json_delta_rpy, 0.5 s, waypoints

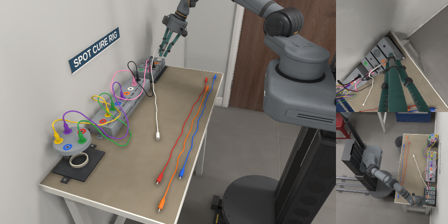R 668 -324 84, 40 23 -89, 6 -97 -22, 23. Base. Camera 234 837 632, 26 -75 -61, -95 -32 -1

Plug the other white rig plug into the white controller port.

{"arm": {"position": {"x": -48.0, "y": 25.8, "z": 73.3}, "rotation": {"roll": 4.6, "pitch": 4.3, "yaw": 5.3}}, "base": {"forward": 0.1, "left": 0.0, "turn_left": 0.0}}
